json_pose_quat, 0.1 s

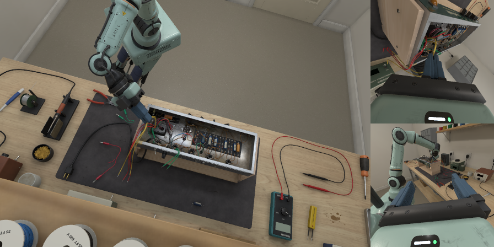R 319 -81 333, -20 98 -7, 97 20 9, 94. L 188 634 211, -29 76 -59, -67 28 69, 2. Camera 316 930 906, -31 -28 -91, -85 52 13
{"right": {"position": [0.319, -0.081, 0.333], "rotation": [0.509, -0.437, -0.586, -0.455], "gripper": 0.094}, "left": {"position": [0.188, 0.634, 0.211], "rotation": [0.042, -0.394, 0.799, 0.452], "gripper": 0.002}}

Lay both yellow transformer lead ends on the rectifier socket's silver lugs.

{"left": {"position": [0.183, 0.639, 0.212], "rotation": [0.038, -0.392, 0.801, 0.451], "gripper": 0.000}}
